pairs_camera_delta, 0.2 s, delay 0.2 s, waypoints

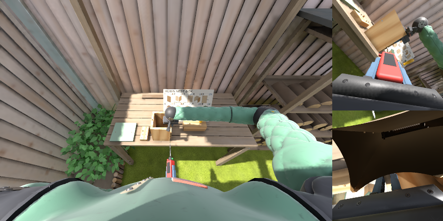R 35 117 897, 0 48 88, -100 -1 1, 15. L 29 380 732, 0 -79 61, 71 -43 -56, 42. Base. Head 0 52. Camera 1643, 0 -61 -79

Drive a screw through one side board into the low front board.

R: position x=+0 y=+4 z=+6 rotation rx=-0.4 ry=+0.0 rz=+0.0 grip=-15 | L: position x=+0 y=+0 z=-1 rotation rx=-0.3 ry=+0.1 rz=-0.1 grip=-10 | base forward=-1 left=+0 turn_left=+0.0
